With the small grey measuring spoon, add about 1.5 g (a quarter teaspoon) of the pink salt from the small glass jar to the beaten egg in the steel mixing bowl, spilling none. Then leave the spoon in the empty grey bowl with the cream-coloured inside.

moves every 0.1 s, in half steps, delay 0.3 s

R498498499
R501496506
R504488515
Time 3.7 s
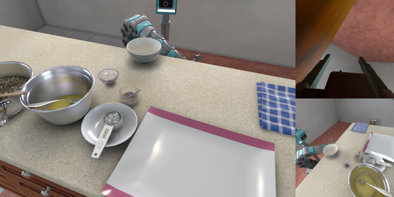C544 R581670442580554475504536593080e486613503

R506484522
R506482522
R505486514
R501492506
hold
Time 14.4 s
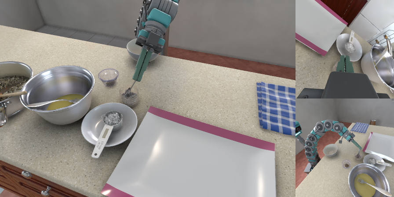C544 R490596367466560428410457506002e507577473

R496496505
hold
hold
hold
hold
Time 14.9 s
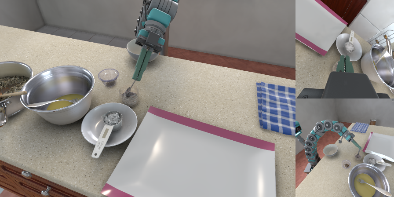C544 R489595368466560428410457506002e507577474

hold
hold
hold
hold
R503496502501496506500
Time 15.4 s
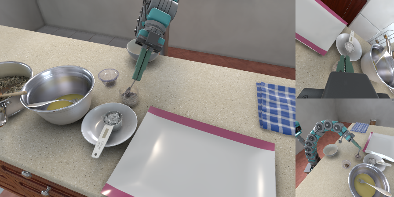C544 R490595368466560428410457506002e507577474

R508492503499494514500
R511490506499490524500
R512490507500488530500
R515490506499488532500
R515490506498488533500
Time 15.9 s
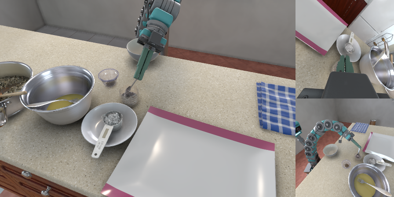C544 R491594368464557426415447502002e510578476

R511490506499486534500
R508488506501486533500
R504480505501488533500
R496472505498486533500
R481468499499486529500
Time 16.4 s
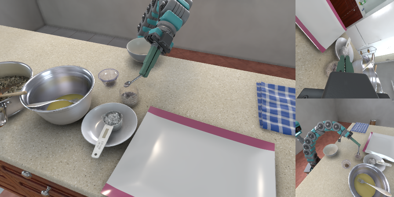C544 R495592369457544421436423492002e517580482

R459466495499488522500
R444472488497488515500
R435484487494488508500
R435492487495488504500
R431498489494490501500
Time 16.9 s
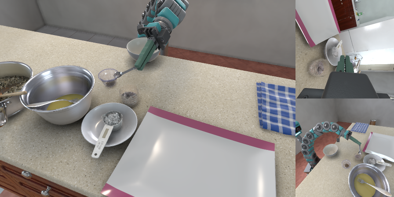C544 R490584368457533416457411487002e515579485

R432498487492490494500
R434496489491492486500
R441496489489498477500
R452496492488502469500
R462496494488504466500
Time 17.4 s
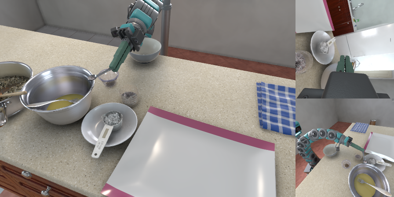C544 R470583364467528410456411488002e495577487

R468496499489504467500
R474498501491506466500
R476498502491506466500
R477498501491506466500
R477496501491506466500
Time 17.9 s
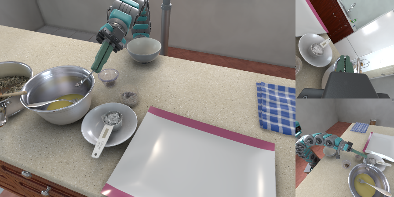C544 R460582362473528408430428499002e485577486

R478498503491506466500
R476498505491506466500
R475498504491508466500
R475498504492508464500
R476498505491506466500
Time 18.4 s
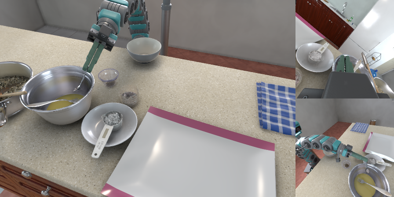C544 R454582362477528407411455508002e478577486

R475498507491506466500
R475500507491506466500
R477502508491506466500
R478502506491506466500
R478502506491506468500
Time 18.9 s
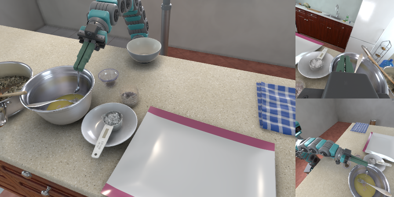C544 R448582363480527406402488517002e472578488

R481504506495504474500
R486504505496504482500
R493502502497502490500
hold
hold
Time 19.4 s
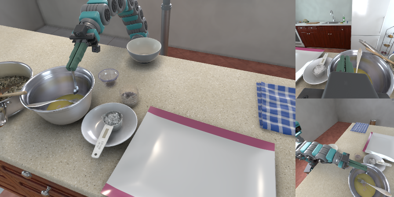C544 R442583365483526405404516521001e468579489

hold
hold
R500500500
R503500500
R503500500
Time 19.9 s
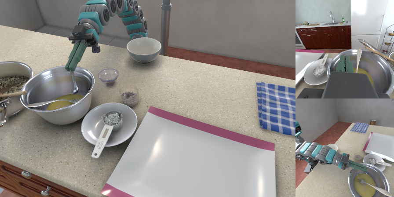C544 R442583365483526405404517521001e467579490

R500500500
hold
hold
R507490508502498504500
R517478515506494509500
R529462524509488514500
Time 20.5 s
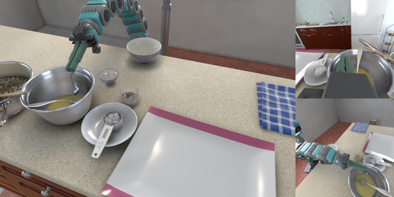C544 R443584364483526405404517521001e468579489

R537452530513486519500
R546454539515484526500
R551464545517482527500
R554476555518482526500
R558490560518480526500
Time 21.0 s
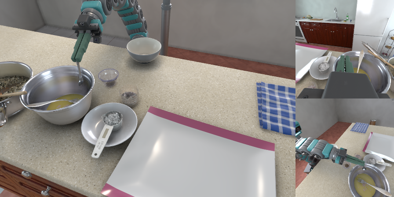C544 R450575370488532406401502513001e470575492

R560504567518480526500
R560514567519480524500
R562522571521480525500
R563524574521480525500
R560526574519480524500
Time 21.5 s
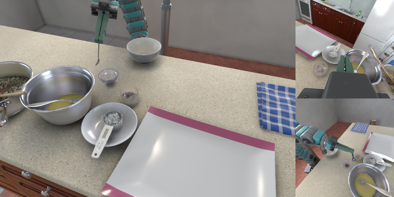C544 R464572384494543410402478496001e475572500

R559528571519480524500
R557528572517480525500
R555526570517478525500
R550530567517476525500
R548528563517476525500
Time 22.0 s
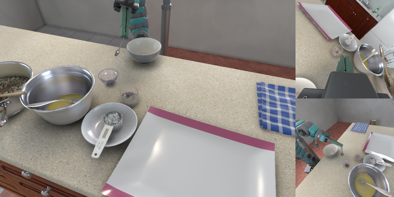C544 R483579406497557418415456472001e483570517

R545526563515476526500
R544526562514476525500
R539524558513476522500
R535524553512478521500
R526518542508484516500
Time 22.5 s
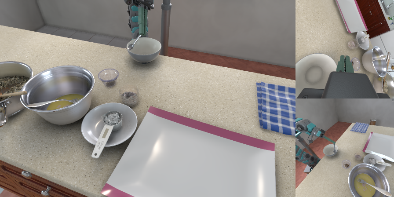C544 R496586425499567426437442449001e487571528

R516510529506490512500
R508506513505494506500
hold
hold
hold
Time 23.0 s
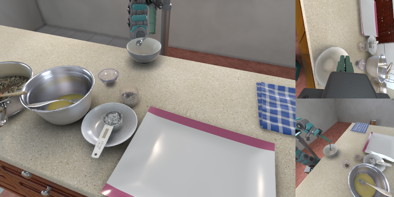C544 R504591437498572431455438436001e489572534

hold
hold
R497500498
hold
R497500498
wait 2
R498516499499498502500
R498534499500496503500
R500550500501496506500e490516517
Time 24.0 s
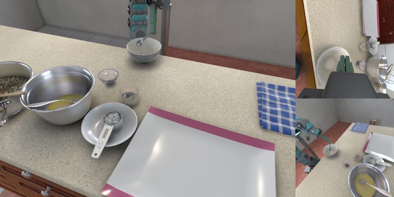C544 R504591437499573431456438435001e489572533

R501556498501496506500
R500552500501496506500
R500538500
R497532500
R498524499e490508503
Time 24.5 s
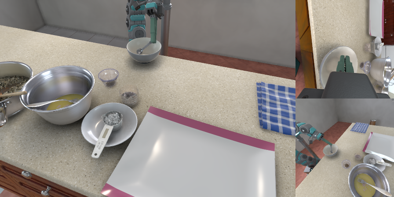C544 R504604437498572431461436434001e488576538

R498512499
hold
R500502497502500501500
R500502497
hold
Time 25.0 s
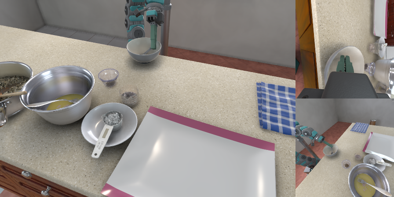C544 R504609437498572431461436434001e486578539

hold
R497500498500498500510
R498496499
R497486508
R500476517
R500462527
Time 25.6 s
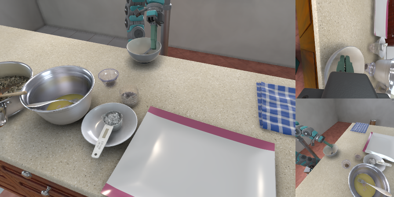C544 R504609437498573431462436433001e486578539

R499452534500500500539e489490512
R499446542e483488510
R498446543e492488511
R499452534e503490510
R499468524e505494506
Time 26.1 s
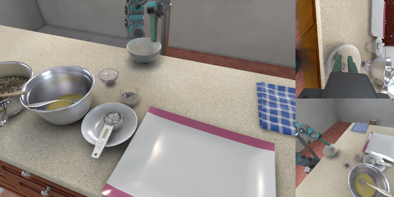C544 R505600445498572431463436433025e484576542

R499484512e503496502
hold
hold
hold
hold
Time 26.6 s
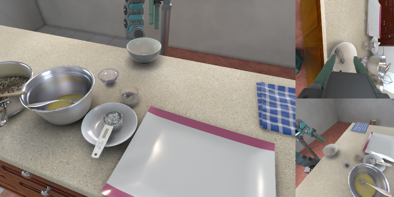C544 R505591452498573431463436433050e484574544

hold
hold
hold
hold
hold
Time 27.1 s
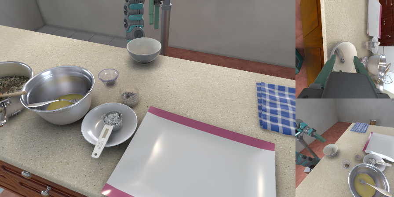C544 R505591452498573431463436433050e484574544

hold
hold
hold
hold
hold
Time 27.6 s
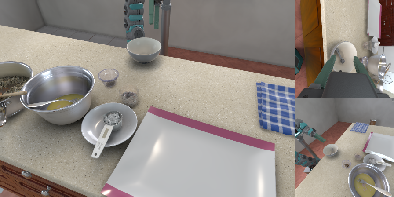C544 R505591452498573431463436433050e484574544

done
